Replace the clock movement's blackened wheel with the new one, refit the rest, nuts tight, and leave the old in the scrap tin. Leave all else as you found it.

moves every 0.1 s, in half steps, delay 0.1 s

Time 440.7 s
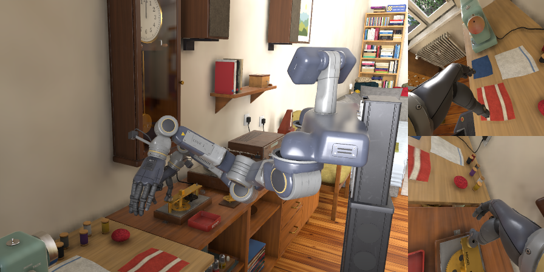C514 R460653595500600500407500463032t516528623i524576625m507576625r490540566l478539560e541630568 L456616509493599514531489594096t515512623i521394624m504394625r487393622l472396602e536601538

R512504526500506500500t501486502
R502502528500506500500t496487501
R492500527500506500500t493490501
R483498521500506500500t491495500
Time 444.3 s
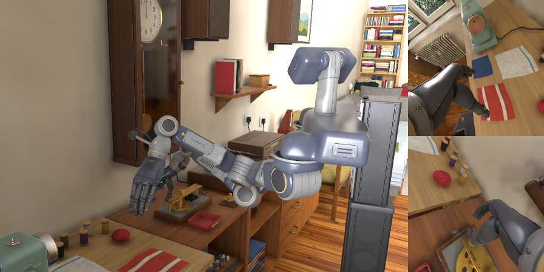C514 R460652598500600500400500496036t521525624i524576625m507576625r490540566l478539560e544633563 L456616509493599514531489594096t515512623i521394624m504394625r487393622l472396602e536601538

R511502527500506500500t495490500
R502502528502506499500t492493500
R493500526502506499500t490497500
R483498521501506502500t489503500
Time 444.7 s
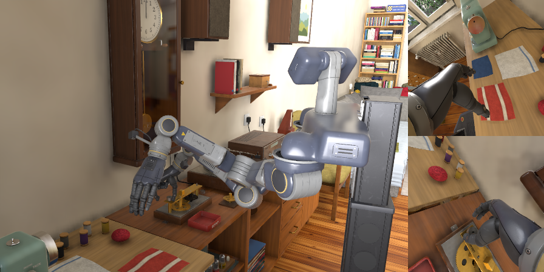C514 R462653602501600499400501501051t523510625i524576625m507576625r490540566l478539560e544634564 L456616509493599514531489594096t515512623i521394624m504394625r487393622l472396602e536601538

R479498512t490508499
R477498498501504502500t494513499
R481496489500506500500t499514499
R487496480500506500500t503514500
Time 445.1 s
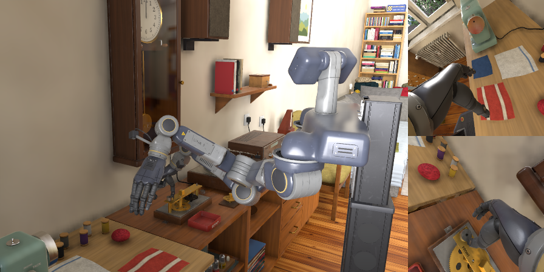C514 R458653605500600500400500505053t508508624i524576625m507576625r490540566l478539560e542631566 L456616510493599514532489594096t515512623i521394624m504394625r487393622l472396602e536601538

R495498474501506502500t507510500
R507500474500506500500t508505501
R517500479500506500500t508499501
R526500488500506500500t506495502
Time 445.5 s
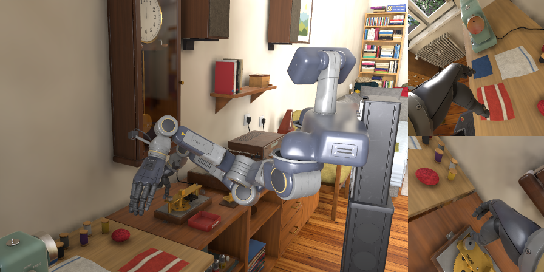C514 R457652600500600500401500510034t513527623i524576625m507576625r490540566l478539560e543632563 L456616509493599514531489594096t515512623i521394624m504394625r487393622l472396602e536601538

R528500498500508500500t504492501
R526502509500508500500t500491501
R519500518500506500500t498491501
R512500526500506500500t494493501
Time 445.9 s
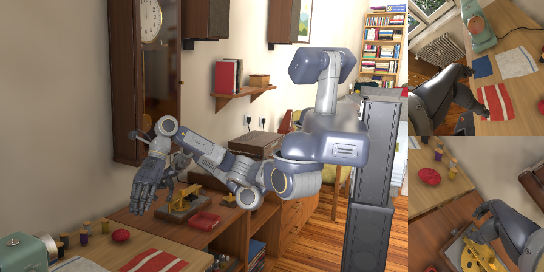C514 R461653600500600500401500515039t522522624i524576625m507576625r490540566l478539560e546635562 L456616509493599514531489594096t515512623i521394624m504394625r487393622l472396602e536601538

R503500527500506500500t493497500
R493500526500504500500t492502499
R486498522501504502500t493506499
R479498512501506502500t497510499
